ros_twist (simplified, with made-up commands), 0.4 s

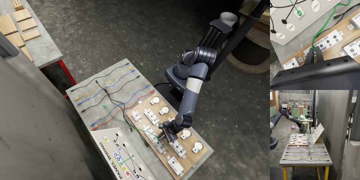R 597 298 114, 47 -6 -88, -30 -95 -9, 11. Base. Camera 841 326 1008, -32 -39 -87, -80 60 3

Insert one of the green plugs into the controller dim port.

twist: {linear: {x: 0.001, y: -0.048, z: -0.065}, angular: {x: -0.26, y: -0.16, z: 0.22}}
gripper: {position: 0.000}
cmd_vel: {linear: {x: 0.000, y: 0.000}, angular: {z: 0.000}}
